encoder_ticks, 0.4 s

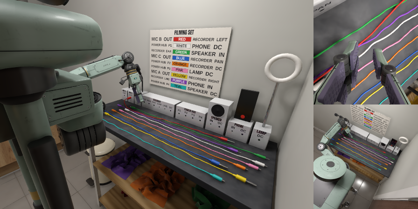R joints -81 98 74 92 -124 -98 9, 663 188 944, 0 -44 -90, -47 -80 38, 22. Torso joints 585. Base. Camera 59 -414 1252, 73 58 -37, 63 -78 3
1132,3165,2891,3095,633,936,2149,22,585,0,0,2048

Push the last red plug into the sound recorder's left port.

1206,3186,2878,3219,659,998,2122,22,584,0,0,2048
